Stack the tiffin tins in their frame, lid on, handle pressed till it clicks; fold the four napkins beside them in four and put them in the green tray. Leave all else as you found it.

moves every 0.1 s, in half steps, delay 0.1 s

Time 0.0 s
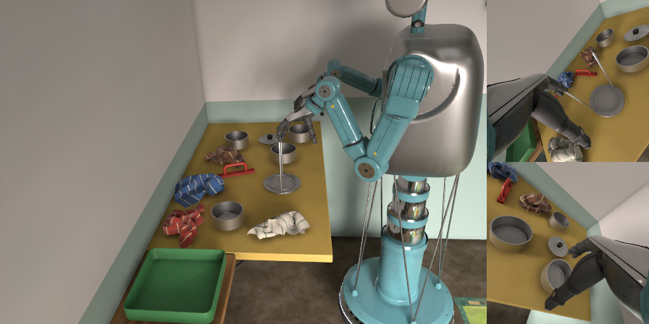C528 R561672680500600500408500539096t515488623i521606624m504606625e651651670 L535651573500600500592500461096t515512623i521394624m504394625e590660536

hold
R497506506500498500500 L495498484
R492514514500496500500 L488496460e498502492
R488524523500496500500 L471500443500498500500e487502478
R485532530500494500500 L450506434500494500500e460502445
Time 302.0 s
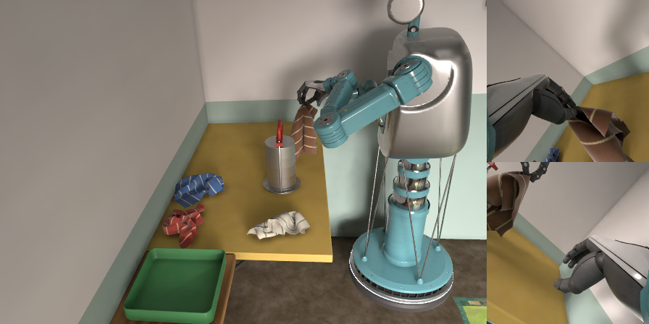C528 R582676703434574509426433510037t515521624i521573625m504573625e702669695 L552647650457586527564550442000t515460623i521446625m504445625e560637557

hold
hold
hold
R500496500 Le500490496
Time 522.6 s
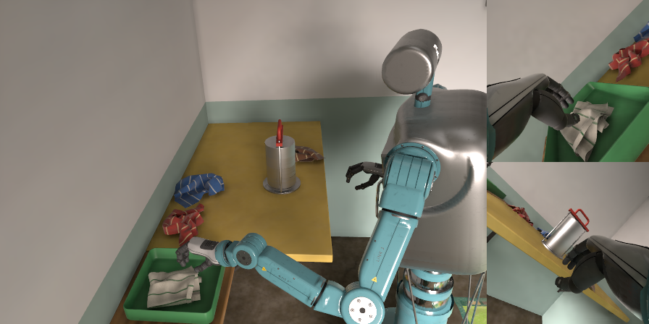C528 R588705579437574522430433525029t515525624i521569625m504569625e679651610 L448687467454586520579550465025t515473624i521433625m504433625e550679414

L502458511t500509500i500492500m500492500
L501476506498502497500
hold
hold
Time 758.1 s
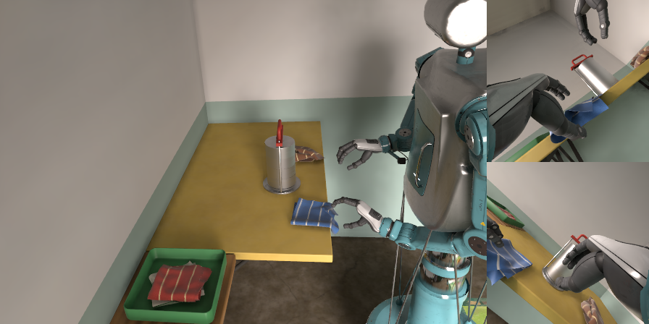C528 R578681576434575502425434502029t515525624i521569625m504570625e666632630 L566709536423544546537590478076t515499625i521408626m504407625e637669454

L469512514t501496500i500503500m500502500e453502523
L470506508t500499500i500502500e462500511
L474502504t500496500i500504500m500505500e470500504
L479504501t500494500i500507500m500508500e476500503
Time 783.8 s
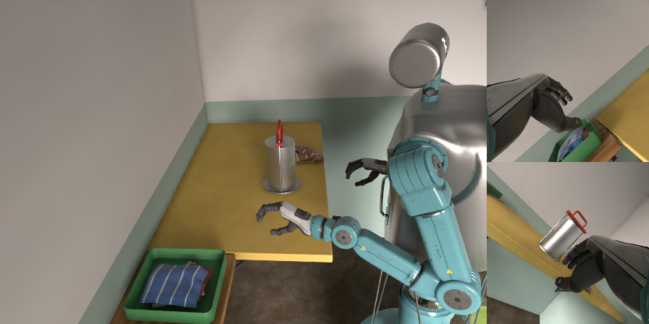C528 R587699578438574524430433526029t515525624i521569625m504570625e690651598 L503671485427561532556579475040t515481624i521426625m504425625e610683426

R500450500e509460495 L500450500e497464502
R500454500e509462495 L500454500e498464501
R500458500e506464494 L500458500e499464503
R500458500e506464494 L500460500e501464502
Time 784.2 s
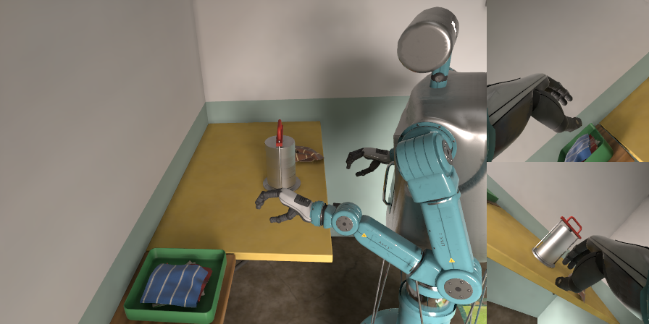C528 R587688578438575524430433526029t515525624i521569625m504570625e692643596 L503660485427561532556579475040t515481624i521426625m504425625e609675427

R500460500e506464494 L500460500e501462502
R500460500e504462495 L500460500e501462502
R500458500e504462495 L500460500e500462504
R500460500e504464495 L500462500e502462503
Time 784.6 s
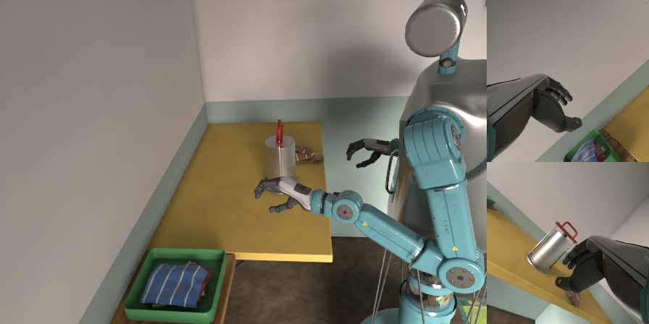C528 R587679578438575524430433526029t515525624i521569625m504570625e693635595 L503652485427561532556579475040t515481624i521426625m504425625e609667427

R500462500e504464495 L500462500e501462502
R500466500e503466494 L500464500e502462503
R500474500e502470492 L500474500e505460504
R500486500e501482495 L500488500e504476502
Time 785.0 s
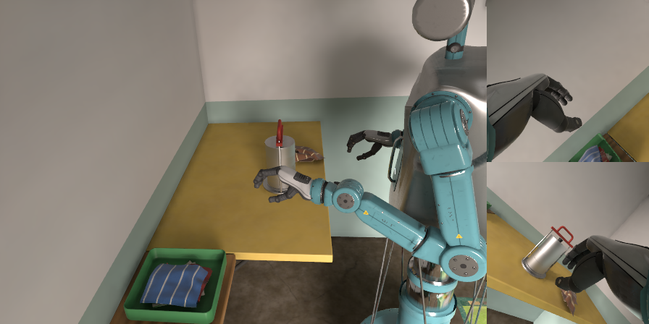C528 R587671578438575524430433526029t515525624i521569625m504570625e694627594 L503644485427561532556579475040t515481624i521426625m504425625e609659428

L500498500499500498500e501492502
hold
R500500500
hold
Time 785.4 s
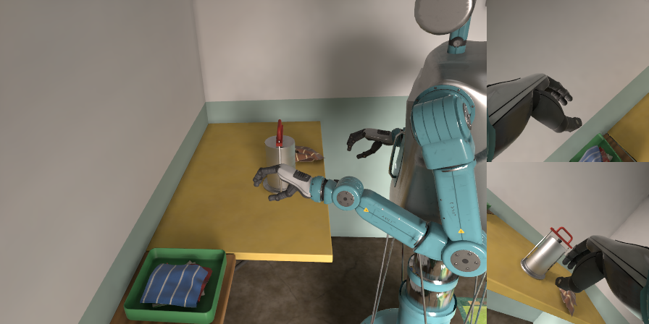C528 R587671578438575524430433526029t515525624i521569625m504570625e694625593 L503643485428562532556579475040t515481624i521426625m504425625e610656429

hold
B498497506
B495491520
B492484537
B489478551
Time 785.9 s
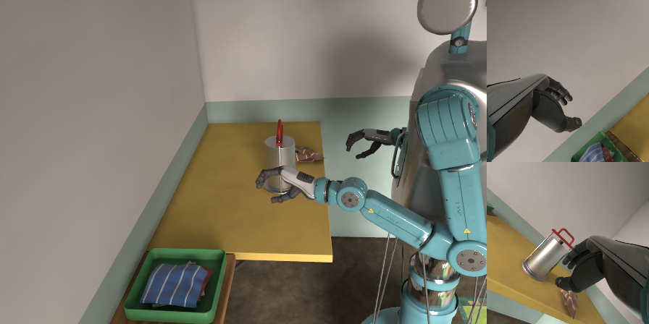C528 R586671578437575522429433523029t515525624i521569625m504570625e693625596 L505643481427562529557579477040t515481624i521426625m504425625e613656429

B487474560
B486472563
B486473561
B488477554
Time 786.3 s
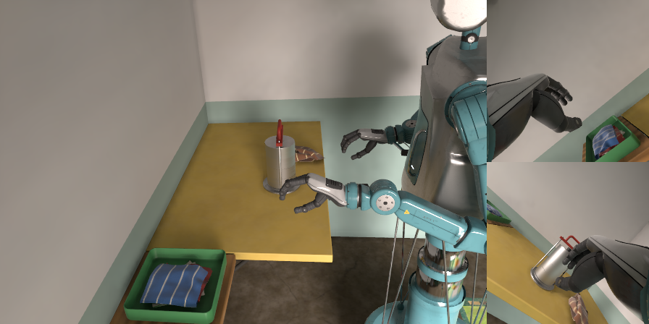C528 R581671577434575510426433510029t515525624i521569625m504570625e683625613 L520643466423562515560579488040t515481624i521426625m504425625e634656435

B491482541
B495489525
hold
hold
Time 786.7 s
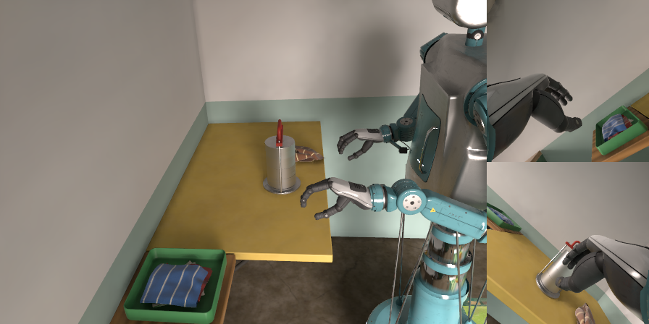C528 R578671576433575502425433502029t515525624i521569625m504570625e674625625 L530643459421561506561579495040t515481624i521426625m504425625e649656441

hold
hold
hold
hold
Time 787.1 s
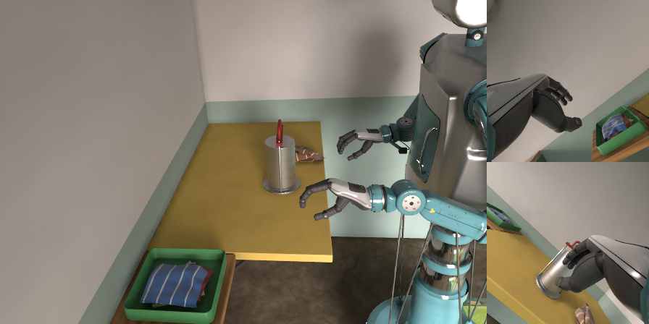C528 R578671575433575502425433502029t515525624i521569625m504570625e674625625 L529643459421562506561579495040t515481624i521426625m504425625e649656441

hold
R506506522501502502500t500499500i500501500
R513514546499506503500t500497500i500502500m500502500
R516524567499508505500
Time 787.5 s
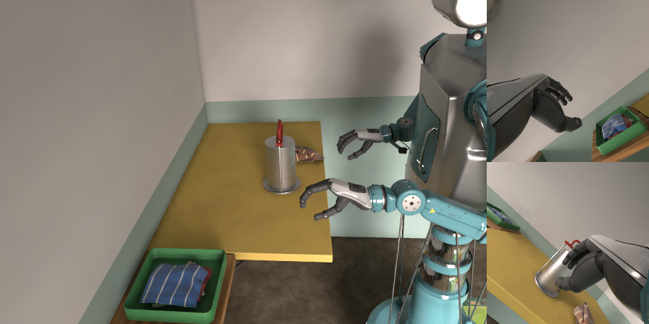C528 R579672578433574503426433502030t515525624i521569625m504570625e674624625 L529643459421562506561579495040t515481624i521426625m504425625e649656441

R517530580500510507500i500502500m500503500
R519534587500510507500t500498500i500502500
R518536585502512508500t500497500i500503500m500502500
R515538584502512508500m500502500
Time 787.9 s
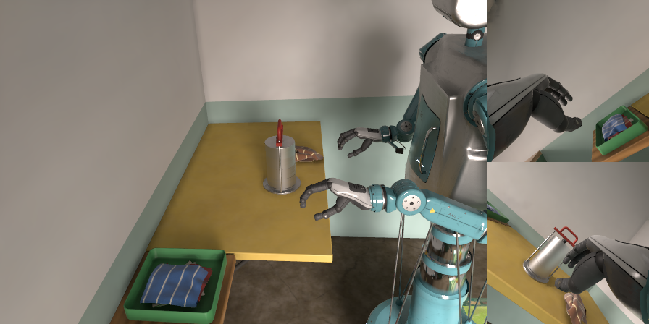C528 R583678596430571507430429508035t515522624i521572625m504573625e674617630 L529643459421562506561579495040t515481624i521426625m504425625e649656441

R512540583501510509500t501497500i500502500m500502500
R511540577501510509500i500502500m500502500
R508538569501510506500t500498500i500502500m500502500
R505538564501508506500t500498500i500502500m500502500
